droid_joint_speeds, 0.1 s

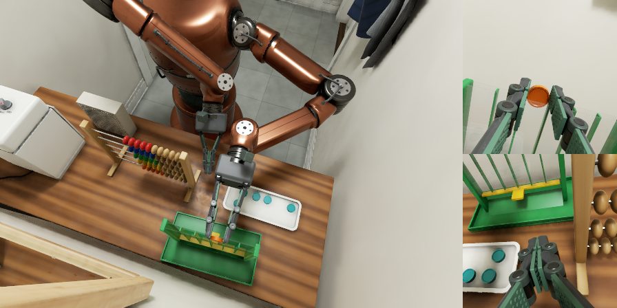R joints 147 7 -106 87 -110 60 -69, 608 270 122, 80 20 -57, 25 -97 0, 0. L joints 53 84 -43 117 -8 -50 96, 806 376 283, 100 6 0, 6 -100 0, 28. Torso joints 178. Camera 883 405 867, -42 -10 -90, -31 95 4

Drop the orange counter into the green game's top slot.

[0.00, 0.00, 0.00, 0.00, 0.00, 0.00, 0.00, 1.00, 0.00, 0.00, 0.00, 0.00, 0.00, 0.00, 0.00, 0.66, 0.000]
